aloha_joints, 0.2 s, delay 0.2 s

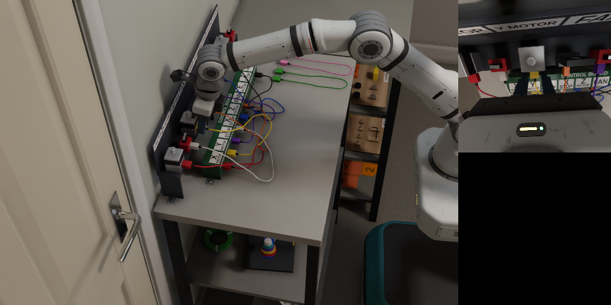R joints -7 41 64 -3 64 14, 755 79 112, 18 -2 -98, -10 -99 0, 26. Torso joints 400. Base. Camera 438 1260 1314, 14 -66 -73, -99 -15 -6
[-0.125, 0.723, 1.119, -0.044, 1.122, 0.242, 0.23, 0.400, 0.000, 0.000, 0.000]

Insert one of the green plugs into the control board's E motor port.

[-0.071, 0.648, 1.191, -0.034, 1.122, 0.184, 0.23, 0.400, 0.000, 0.000, 0.000]
